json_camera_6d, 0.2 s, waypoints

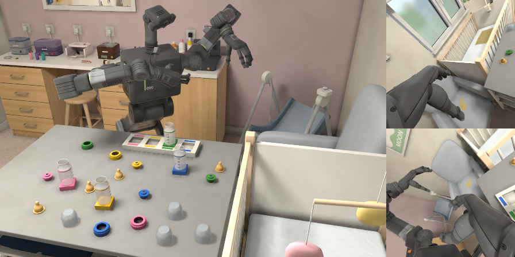R -60 -261 1575, 34 -36 87, 81 58 -8, 71, tips 15 4 124, 24 90 125, 6 89 125, -10 41 66, -21 39 59. L 200 -298 1605, 12 93 34, -60 -20 77, 96, tips 15 12 123, 21 -106 124, 4 -106 125, -13 -107 122, -28 -104 102. Base. Camera 848, -2 -88 -47
{"right": {"position": [-0.060, -0.261, 1.575], "rotation": [0.473, -0.736, -0.484, 0.814, 0.575, -0.080], "gripper": 0.071, "thumb": [0.015, 0.004, 0.124], "index": [0.024, 0.090, 0.125], "middle": [0.006, 0.089, 0.125], "ring": [-0.010, 0.041, 0.066], "little": [-0.021, 0.039, 0.059]}, "left": {"position": [0.200, -0.298, 1.605], "rotation": [-0.787, 0.304, -0.537, -0.605, -0.205, 0.769], "gripper": 0.096, "thumb": [0.015, 0.012, 0.123], "index": [0.021, -0.106, 0.124], "middle": [0.004, -0.106, 0.125], "ring": [-0.013, -0.107, 0.122], "little": [-0.028, -0.104, 0.102]}, "base": [0.000, 0.000, 0.000]}

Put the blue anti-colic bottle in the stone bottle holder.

{"right": {"position": [-0.043, -0.292, 1.541], "rotation": [0.501, -0.306, -0.809, 0.729, 0.653, 0.205], "gripper": 0.071, "thumb": [0.015, 0.004, 0.124], "index": [0.024, 0.090, 0.125], "middle": [0.006, 0.089, 0.125], "ring": [-0.010, 0.041, 0.066], "little": [-0.021, 0.039, 0.059]}, "left": {"position": [0.201, -0.298, 1.605], "rotation": [-0.787, 0.304, -0.538, -0.605, -0.205, 0.769], "gripper": 0.096, "thumb": [0.015, 0.012, 0.123], "index": [0.021, -0.106, 0.124], "middle": [0.004, -0.106, 0.125], "ring": [-0.013, -0.107, 0.122], "little": [-0.028, -0.104, 0.102]}, "base": [0.000, 0.000, 0.000]}
